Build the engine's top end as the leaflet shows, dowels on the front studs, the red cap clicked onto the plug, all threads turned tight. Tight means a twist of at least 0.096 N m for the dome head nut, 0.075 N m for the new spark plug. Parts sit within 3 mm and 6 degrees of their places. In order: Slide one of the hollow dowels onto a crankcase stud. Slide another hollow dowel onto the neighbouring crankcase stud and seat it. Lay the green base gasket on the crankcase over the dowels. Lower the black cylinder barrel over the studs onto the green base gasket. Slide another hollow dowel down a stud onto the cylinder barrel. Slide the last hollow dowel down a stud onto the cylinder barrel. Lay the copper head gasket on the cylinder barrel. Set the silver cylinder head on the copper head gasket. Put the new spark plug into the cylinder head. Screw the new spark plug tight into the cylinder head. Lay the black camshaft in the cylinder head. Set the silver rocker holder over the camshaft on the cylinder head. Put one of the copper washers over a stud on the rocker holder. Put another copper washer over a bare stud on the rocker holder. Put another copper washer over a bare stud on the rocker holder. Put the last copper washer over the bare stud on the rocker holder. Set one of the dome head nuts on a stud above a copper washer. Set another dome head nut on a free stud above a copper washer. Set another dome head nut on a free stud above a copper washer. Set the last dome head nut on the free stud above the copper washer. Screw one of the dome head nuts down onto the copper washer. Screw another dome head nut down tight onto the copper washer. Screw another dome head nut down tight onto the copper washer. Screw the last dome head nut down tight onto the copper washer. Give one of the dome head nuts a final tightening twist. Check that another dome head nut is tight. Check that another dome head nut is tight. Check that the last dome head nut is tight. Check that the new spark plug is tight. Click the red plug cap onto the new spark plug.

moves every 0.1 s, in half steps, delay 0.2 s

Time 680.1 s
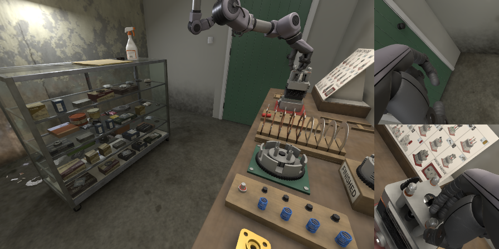C527 R643529468500600500600500495024t515528625i522567626m505567626r489540566l473537560e540470451 L605488634500600500406500467013t515473609i523434610m505457574r489460566l473463559e514472600

hold
R498500499500468500500
R498500499500440500500
R499500497500456500500
hold
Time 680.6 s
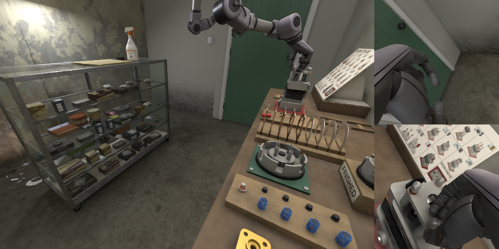C527 R643529468500600500599500511024t515528625i522567626m505566626r489540566l473537560e540469449 L605488634500600500406500467013t515473609i523434610m505457574r489460566l473463559e514472600

hold
hold
hold
R500500500500498500500
Rt500504500i500496500m500495500
Rt500505500i499494500m500494500
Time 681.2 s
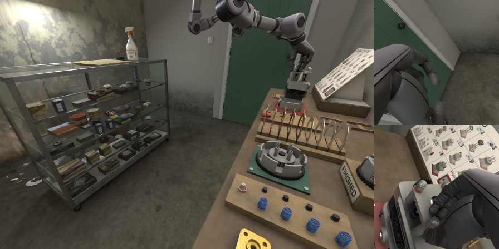C527 R643529468500600500597500524024t515528625i522567626m505567626r489540566l473537560e542467443 L605488634500600500406500467013t515473609i523434610m505457574r489460566l473463559e514472600

Rt500505500i499494500m500494500
Rt500505500i499494500m500494500
Rt500505500i499494500m500494500
Rt500505500i499494500m500494500
Rt500505499i499493499m500493499
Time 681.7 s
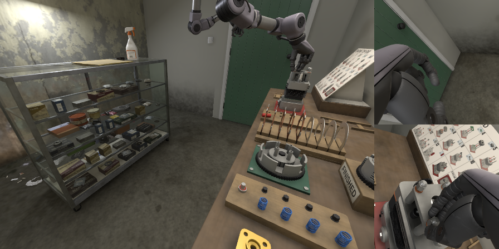C527 R643529468500600500597500524012t515533625i522560626m505560626r489540566l473537560e542467442 L605488634500600500406500467013t515473609i523434610m505457574r489460566l473463559e514472600

Rt500506499i499494499
Rt501508497i500495498m500496497l500500499
Rt503522491i499489495m500491494r500500497l500500498
Rt504529486i499486493m500487492l500500497
Rt504529486i499485493m500486492r500500497
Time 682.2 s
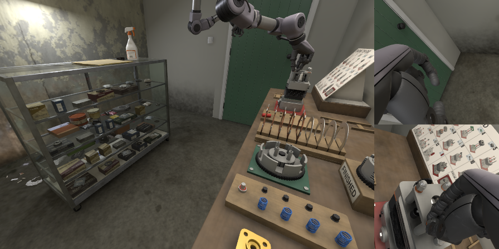C527 R643529468500600500597500524001t515537624i521553625m505553625r489540566l473537559e542467442 L605488634500600500406500467013t515473609i523434610m505457574r489460566l473463559e514472600

Rt504527488i499486494m500487493r500500497l500500498
Rl500500498
Rr500500497l500500498
Rt505531484i499484492m500485491r500501497l500500498
Rt505535482i498481491m500483490l500501498
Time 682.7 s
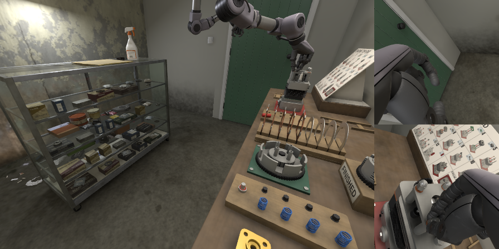C527 R643529468500600500597500525001t515538624i521554625m505553625r489540560l473537555e542467442 L605488634500600500406500467013t515473609i523434610m505457574r489460566l473463559e514472600

R503498499502504501500t506537479i498480490m500482489r500501497l500501498
R503498499502510501500l500501498
R503500499499514502500r500501498l500501498
R503500499499516502500
R503500499500516500500
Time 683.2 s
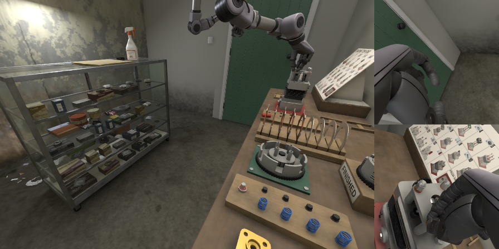C527 R643529468500600501598500520000t514538624i521553625m505553625r488542557l473539552e541467443 L605488634500600500406500467013t515473609i523434610m505457574r489460566l473463559e514472600

R503500499500516500500
R503500499500514500500r500501500l500501499
hold
hold
Rt506531486i499485493m500485492
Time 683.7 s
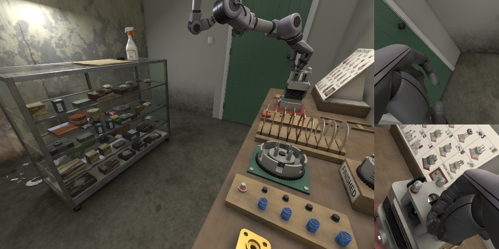C527 R643529468501600500600499507002t513537624i521553625m505554626r488543556l472540551e540469448 L605488634500600500406500467013t515473609i523434610m505457574r489460566l473463559e514472600

Rt502511497i500494498m500495498
Rt500501500i500499500m500501500
R503500499501498503500t500500499i500500499
Rt500501499
R501500498500498500500t500499500i500502500m500501500
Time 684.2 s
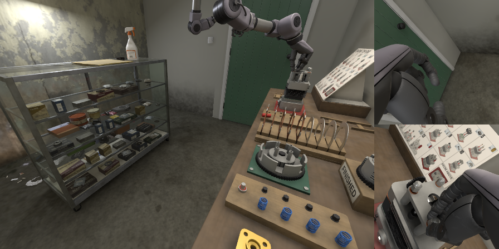C527 R643529468500600500600500507004t513536625i521554626m505555626r488543556l472540551e540469448 L605488634500600500406500467013t515473609i523434610m505457574r489460566l473463559e514472600

Rt500497500i500504501m500504500
R500500500500496500500t500494500i501508501m500507500r500498503l500499503
R500500500500496500500t501492500i501510500m500510500r500498506l501498505
Ri501508500m500508500r500497507l501497506
Rt501497500r500499506l500499505
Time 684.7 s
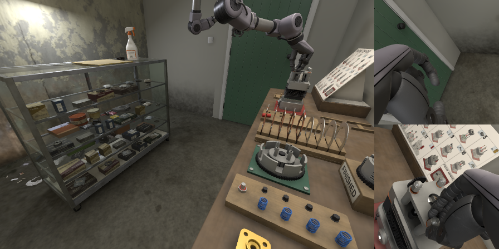C527 R643529468500600500599500510017t514530624i522562626m505561626r488541559l473539553e541469447 L605488634500600500406500467013t515473609i523434610m505457574r489460566l473463559e514472600

Rr500499504l500500504
Rt501504500i500497500m500497500r500500503
Rt500506500i499494500m500494500
Ri499494500
Rt500505500i499493500m500494500
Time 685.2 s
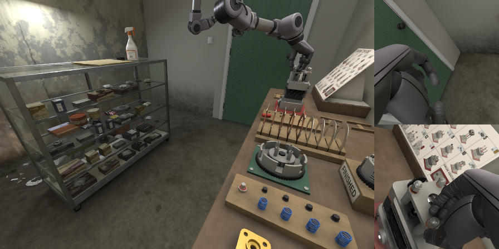C527 R643529468500600500599500510021t515529624i522565626m505564626r489540566l473538559e541469447 L605488634500600500406500467013t515473609i523434610m505457574r489460566l473463559e514472600

Rt500504500i499493500m500494500
R500500500t500505500i499493500m500494500
Rt500505500i499493499m500494499
Rt500505500m500495499
Rt501507498i500494498m500496498
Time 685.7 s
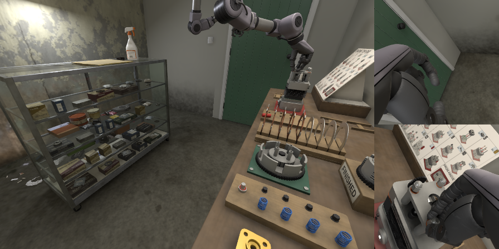C527 R643529468500600500599500510004t515536625i521555626m505555626r489540566l473538559e541469447 L605488634500600500406500467013t515473609i523434610m505457574r489460566l473463559e514472600

Rt503522491i499487495m500490495r500500497l500500498
Rt504530486i499484493m500487492
Rt504529486r500500497l500500497
Rt504530487i499483493m500485492r500500497
Rr500500497l500500498
Rt505530486i499483492m500484491r500500497l500500498
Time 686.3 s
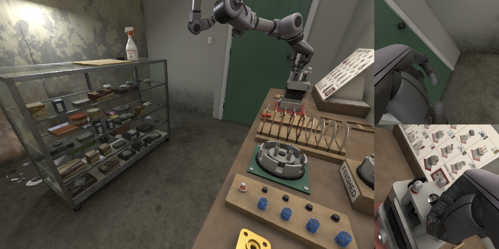C527 R643529468500600500599500510002t514537625i521553626m505554626r489540563l473538557e541469447 L605488634500600500406500467013t515473609i523434610m505457574r489460566l473463559e514472600

Rt506534483i498481491m500482490r500500497l500500498
Rt507537480i498479490m500481488l500501498
Rt507539478i498478489m500480487r500501497l500501498
R501500498500506500500l500501498
R500500500500512500500l500501498
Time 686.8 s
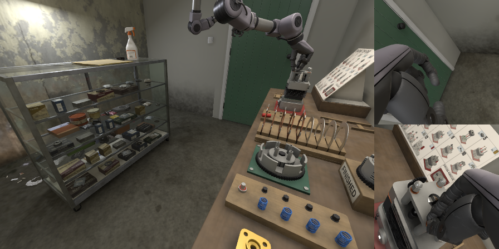C527 R643529468500600500599500510001t514537624i521553626m505554626r489540558l473538553e541469447 L605488634500600500406500467013t515473609i523434610m505457574r489460566l473463559e514472600

R503500499500516500500r500501499
R503500499502516501500t507534483i498480491m500483490l500501499
R501500498502516501500t507532485i499482492m500484491r500502499l500501499
R501500498500514500500t508536482i498480491m500482489
R501500498499508502500t509539479i498478489m500480488
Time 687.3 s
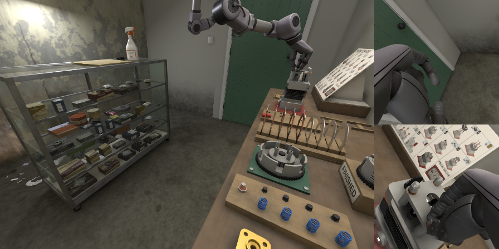C527 R643529468500600500600500500002t513536625i521553626m505554626r488542556l472540551e540469450 L605488634500600500406500467013t515473609i523434610m505457574r489460566l473463559e514472600

Rt509541478i498477489m500479487
hold
hold
R501500498500508500500
R501500498500516500500
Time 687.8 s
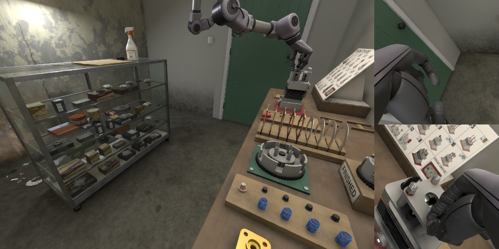C527 R643529468500600500600500493003t513536625i521554626m505555626r488543555l472540550e540470452 L605488634500600500406500467013t515473609i523434610m505457574r489460566l473463559e514472600

R502500496502520501500
R502500496502518501500
R502500496500512500500t511541477
hold
hold
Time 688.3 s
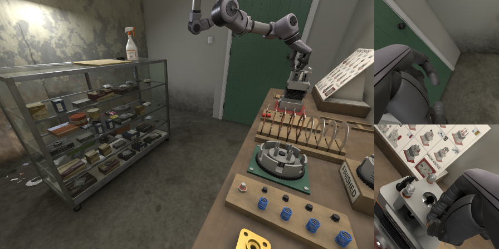C527 R643529468500600501598500481003t512536625i521553626m505555626r488543555l472540550e540471455 L605488634500600500406500467013t515473609i523434610m505457574r489460566l473463559e514472600

R502500496499506502500
R502500496499512502500
R502500496500516500500
R502500496500514500500
Rt512542477m500478486
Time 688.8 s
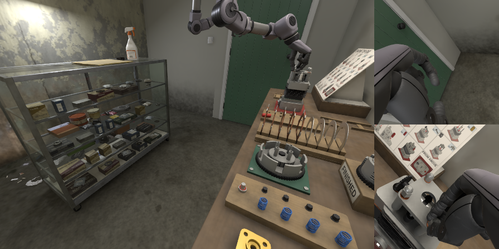C527 R643529468500600500597500475004t512535625i521553626m505555626r488543555l472540550e540471457 L605488634500600500406500467013t515473609i523434610m505457574r489460566l473463559e514472600

R500500496499504502500
hold
hold
R501500498500506500500
R501500498500514500500
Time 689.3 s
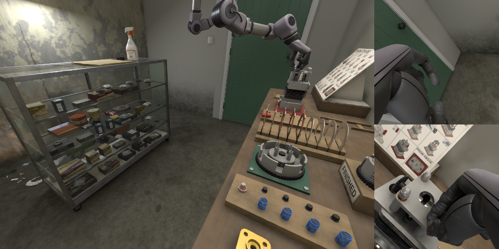C527 R643529468500600500595500468004t513535625i521553626m505555626r488543555l472540550e540472459 L605488634500600500406500467013t515473609i523434610m505457574r489460566l473463559e514472600

R501500498500516500500
R501500498500516500500t513542477
hold
hold
hold
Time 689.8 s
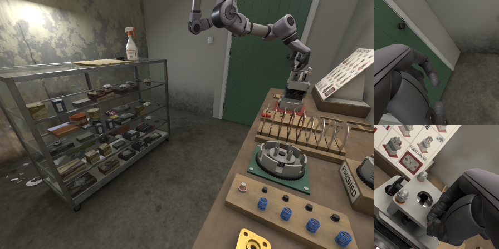C527 R643529468501600500591500458004t513535625i521553626m505555626r488543555l472540550e541472462 L605488634500600500406500467013t515473609i523434610m505457574r489460566l473463559e514472600

R501500498499508502500
R501500498499514502500
R501500498500514500500
R499500497500514500500
R501500498500510500500
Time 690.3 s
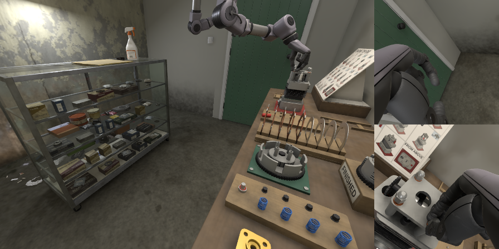C527 R643529468500600500589500454004t515535625i521553626m505555626r488543555l472540550e542473464 L605488634500600500406500467013t515473609i523434610m505457574r489460566l473463559e514472600

hold
hold
hold
R501500498500508500500
R501500498500512500500
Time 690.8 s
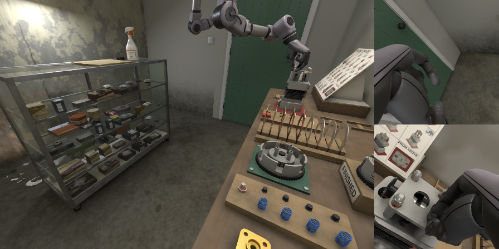C527 R643529468500600500586500448004t515535625i521553626m505555626r488543555l472540550e542473465 L605488634500600500406500467013t515473609i523434610m505457574r489460566l473463559e514472600

R501500498499514502500
R501500498499516502500
R499500497500516500500
R499500497502514501500
hold
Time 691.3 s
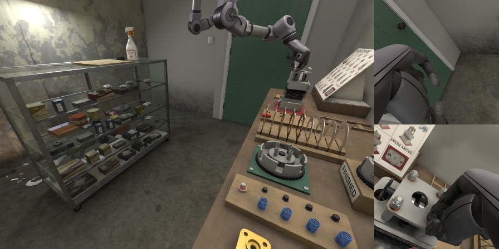C527 R643529468500600500580500440004t515535625i521553626m505555626r488543555l472540550e543473467 L605488634500600500406500467013t515473609i523434610m505457574r489460566l473463559e514472600

R499500497500504500500
hold
hold
R501500498499510502500
R501500498499518502500
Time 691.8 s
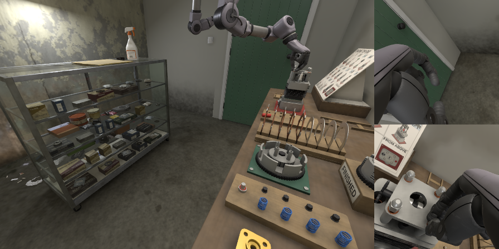C527 R643529468501600500576500436004t515535625i521553626m505555626r488543555l472540550e544474468 L605488634500600500406500467013t515473609i523434610m505457574r489460566l473463559e514472600

R499500497500520500500
R499500497500520500500
hold
Rt496528483i498477489m500480488
Rt492516490m500485490
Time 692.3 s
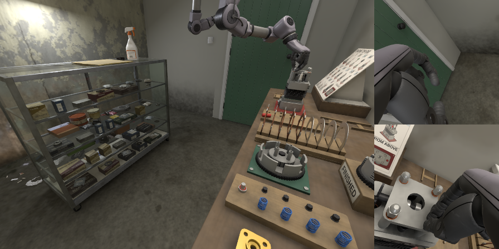C527 R644529467500600499566499425000t526552619i521551626m505550625r488543555l472540550e546474471 L606488634500600500406500467013t515473609i523434610m505457574r489460566l473463559e514472600

Rt492504499m500489493
hold
R497496512i498480490
R496488514t491505497
R496480514t491505497m500488492
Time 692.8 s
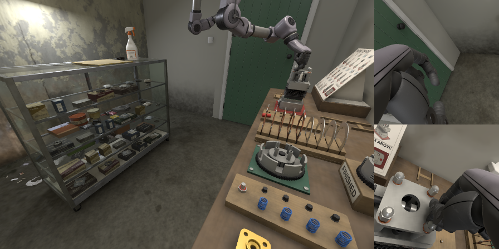C527 R644529466500600499566499425000t529567611i521549625m505544622r488543555l472540550e547474471 L606488633500600500406500467013t515473609i523434610m505457574r489460566l473463559e514472599

R499476513t491501501i498480490m500495497r500501499l500501499
R495480506t490495505i499485492m500504503r500501498l500501498
R498482499t489490508i500494495m500509506r500501498
R500488500t488483512i500500498m500511507r500501498l500501498
R500494500t487477514i500504500m500510506r500501499l500501500
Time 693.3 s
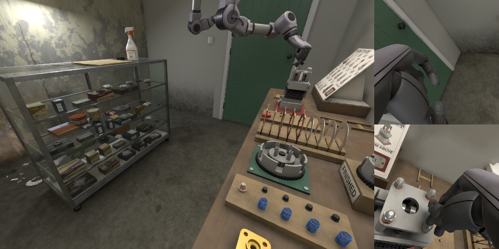C527 R643524468500600500566500425000t531566612i520545623m505537617r488544554l472541549e546474472 L605488634500600500406500467013t515473609i523434610m505457574r489460566l473463559e514472600

Rt487476513i500504500r500499502l500499503
Rt487474511i500503500m500504502r500498505l501497505
Ri500503500r500497507l501497506
Rt488472512i501505500m500503501r500499505
Rt488467513i501512500m500508501r500499505l500499504
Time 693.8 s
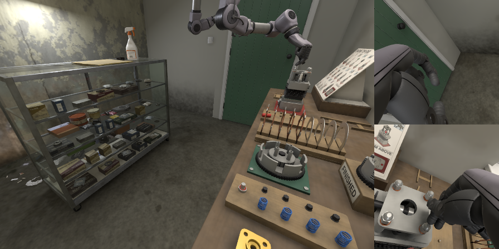C527 R643523468500600500566500425000t532568614i520546621m505549625r488542557l472540552e546474472 L605488634500600500406500467013t515473609i523434610m505457574r489460566l473463559e514472600

Rt488461514i502520501m500514501r500499505l500499504
Rt489460512i502522501m500515500r500499505l500499504
hold
Rt490468508
Rt492479505i501512503m500501500
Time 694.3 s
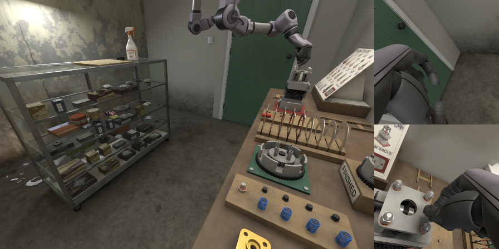C527 R643523468500600500566500425000t532556619i521550615m505564625r489540565l473538559e546474471 L605488634500600500406500467013t515473609i523434610m505457574r489460566l473463559e514472600

Rt496494502i500503502
Rt497499500i500500502
Rt497501499i500499502
Rt498501498i500499502
Rt498500498
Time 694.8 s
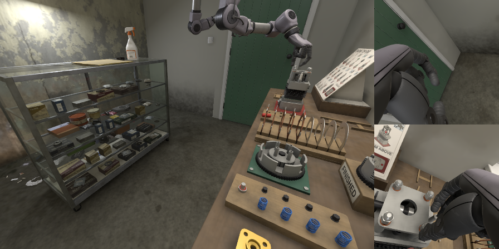C527 R643523468500600500566500425025t519526628i522567622m505566625r489540566l473537559e546474471 L605488634500600500406500467013t515473609i523434610m505457574r489460566l473463559e514472600

Rt498500499i500500502
Rt498500499
hold
hold
R500504500t499500499
R500510500i500499501
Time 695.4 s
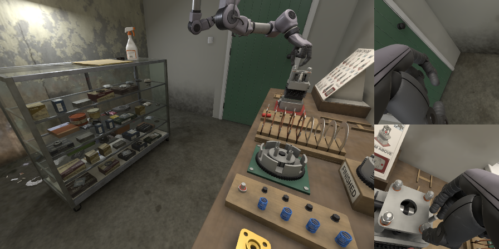C527 R643523468500600500566500425025t516527626i522567624m505566625r489540566l473537559e546474471 L605488634500600500406500467013t515473609i523434610m505457574r489460566l473463559e514472600

R500514500
R500518500
R500520500
R500518500
R500514500
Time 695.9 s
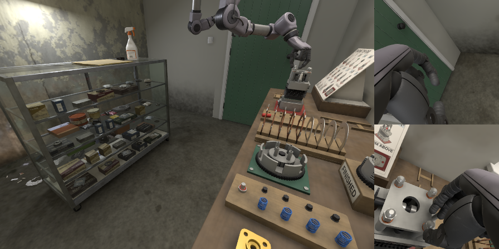C527 R643526468500600500566500425024t515527625i522566625m505566625r489540566l473537559e546474471 L605488634500600500406500467013t515473609i523434610m505457574r489460566l473463559e514472600

R500510500
R500506500
hold
hold
R498500499502476501500
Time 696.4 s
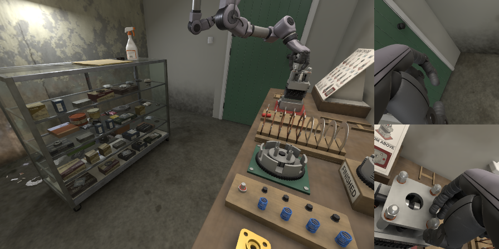C527 R643529468500600500566500425024t515527625i522566625m505566625r489540566l473537559e546474471 L605488634500600500406500467013t515473609i523434610m505457574r489460566l473463559e514472600

R498500499502456501500
R498500499500466500500
hold
hold
hold
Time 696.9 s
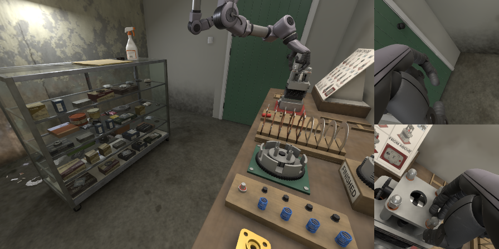C527 R643529468500600500581500441024t515527625i522566625m505566625r489540566l473537559e543473467 L605488634500600500406500467013t515473609i523434610m505457574r489460566l473463559e514472600

Rt500503500i500498500m500498500
Rt500506500i500495500m500495500
Ri500495500m500495500
Rt500506500i499495500m500495500
Rt500505500i499495500m500495500
Rt500501500i499494500m500495500
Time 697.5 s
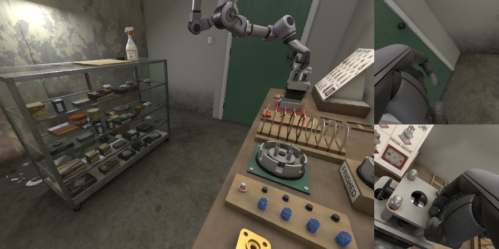C527 R643529468500600500581500441016t515532625i522562625m505562625r489540566l473537559e543473467 L605488634500600500406500467013t515473609i523434610m505457574r489460566l473463559e514472600

Ri499494500m500495500
Rt500504499i500498499m500499499
Rt502520493i499492496m500494496r500500499l500500499
Rt504534485i499485493m500487493r500500497l500500497
Rt506541478i498479490m500483490
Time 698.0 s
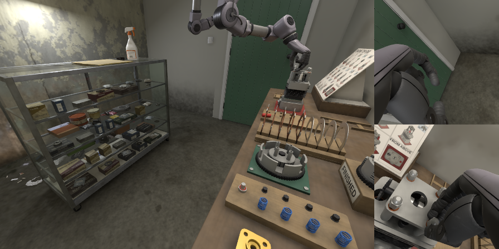C527 R643529468500600500581500441009t515533625i521558626m505557625r489540566l473537559e543473467 L605488634500600500406500467013t515473609i523434610m505457574r489460566l473463559e514472600

Rt505537480r500500497
Rt504531482m500485490r500500497l500500498
Rt502528484m500495497l500500498
Rt504530481i498481491m500504504r500500497l500500498
Rt504531481m500505505l500501498
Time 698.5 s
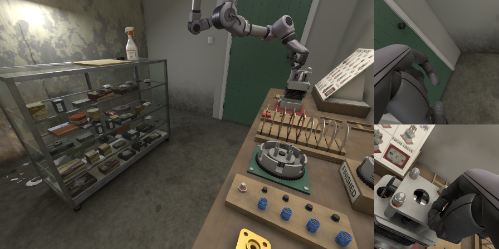C527 R642529469500600501581501441000t517545622i521556625m505539615r489540561l473538555e542473467 L605488634500600500406500467013t515473609i523434610m505457574r489460566l473463559e514472600

R505500489498506499500i499482492r500501497l500501498
R505500489498514499500
R506502487497516501500
R506502487499516502500t505532480m500506504r500501498l500501498
R506502487499516502500t504530482i499482491m500502502
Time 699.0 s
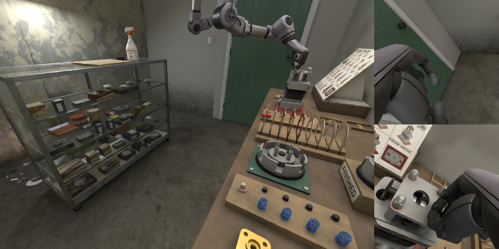C527 R643529469501600501577500436000t517544622i521555625m505539616r488541558l473538553e543474469 L605488634500600500406500467013t515473609i523434610m505457574r489460566l473463559e514472600

R504502486497516501500
Rt503531482i499483492m500501502r500501499l500501500
Rm500501502l500501500
Rr500501500
R499506484
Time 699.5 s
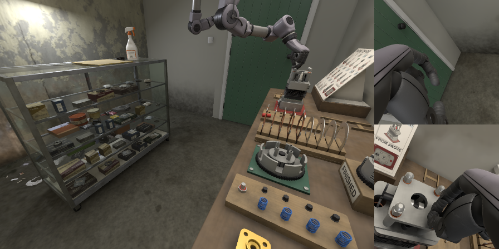C527 R643529470501600501570500428000t518546621i521554624m505538615r488542556l472540551e545474471 L605488634500600500406500467013t515473609i523434610m505457574r489460566l473463559e514472599

hold
R499500484
R499492484
R499482484
R499474484
R500474485
R502480492t504526484i498479490m500499499
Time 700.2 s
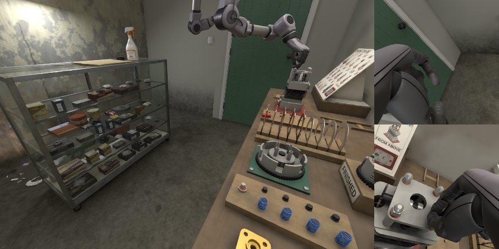C527 R643527469500600501570501428000t518547621i521553625m505539617r488543556l472540551e545474471 L605488634500600500406500467013t515473609i523434610m505457574r489460566l473463559e514472600

Rt504526485m500497499
Rt504526484i498477490
hold
Ri498476489m500497498
hold
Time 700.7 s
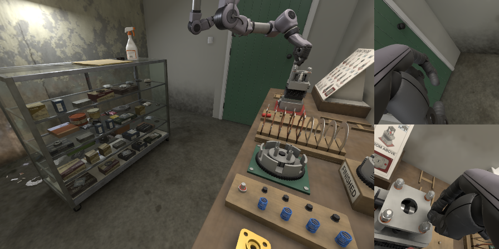C527 R643523467500600500570500428000t515551620i521556626m505540618r488543556l472540551e545474470 L605488634500600500406500467013t515473609i523434610m505457574r489460566l473463559e514472600

Rt503515491i499484493m500504501r500499502l500499502
Rt500493500i500500498m500517506r500497506l500499504
Rt499477503i501511500m500524508r500498506l501497506
Rt498475503i501511500m500524508r500499506l501498506
Rr500499505
Rl500500503
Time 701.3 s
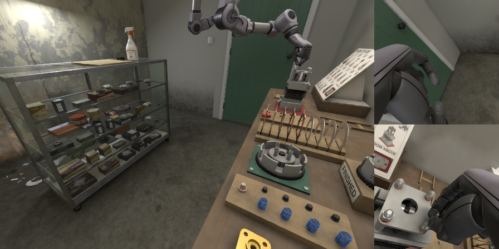C527 R643523467500600500570500428013t515534622i522564626m505561625r489541562l473537557e545474470 L605488634500600500406500467013t515473609i523434610m505457574r489460566l473463559e514472600

Rt500498501r500500502
hold
Rt501501501i500499500
hold
Ri500499499
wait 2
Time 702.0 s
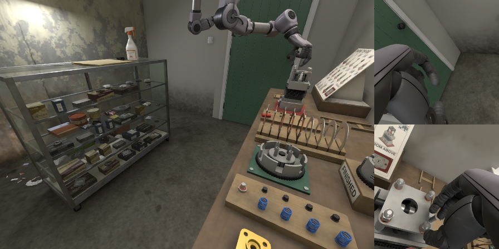C527 R643523467500600500570500428025t515527624i522566625m505566626r489540566l473537560e545474470 L605488634500600500406500467013t515473609i523434610m505457574r489460566l473463559e514472600

R500504500
R502508501
R500514500
R500518500500502500500
R500520500
R500518500
R500514500
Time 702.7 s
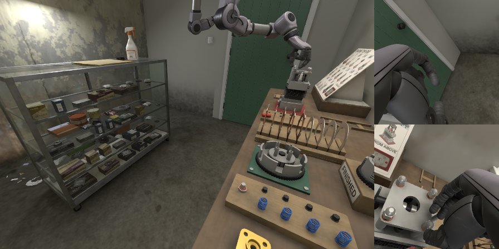C527 R643526467500600500569500428025t515527624i522567625m505566626r489540566l473537560e545474470 L605488634500600500406500467013t515473609i523434610m505457574r489460566l473463559e514472600

R500510500
R500506500
R500502500
hold
hold
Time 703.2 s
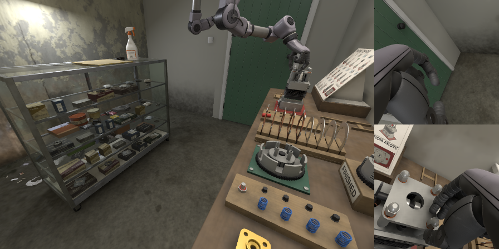C527 R643529468500600500569500428025t515527624i522567625m505566626r489540566l473537560e546474471 L605488634500600500406500467013t515473609i523434610m505457574r489460566l473463559e514472600

R500500500500452500500
R500500500500406500500
R495500496500390500500
R498498499501396498500
R500498500501434498500
R500498500503476499500
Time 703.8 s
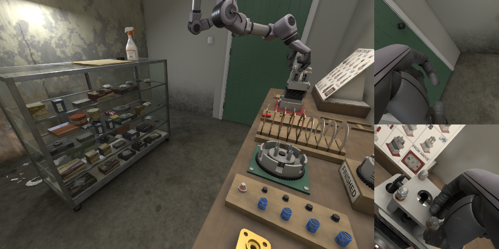C527 R643529467499600500599500483025t515527624i522567625m505566626r489540566l473537560e540470452 L605488634500600500406500467013t515473609i523434610m505457574r489460566l473463559e514472600

hold
hold
Rt500501500m500498499
Rt500504500i500496500m500494499
Rt500504500m500495500
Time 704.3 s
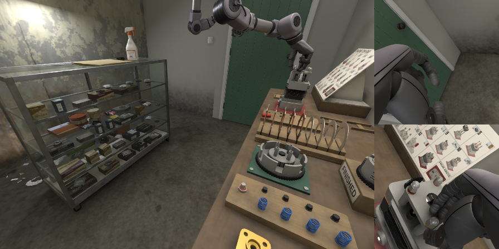C527 R643529468500600501600500503024t515527624i522567625m505566625r489540566l473537560e540469448 L605488634500600500406500467013t515473609i523434610m505457574r489460566l473463559e514472600

Rt500504500m500496500
Rt500504500i500496500m500496500
Rt500504500i500496500m500495500
Rt500504500i500496500
Rt500499500i500496500m500495500
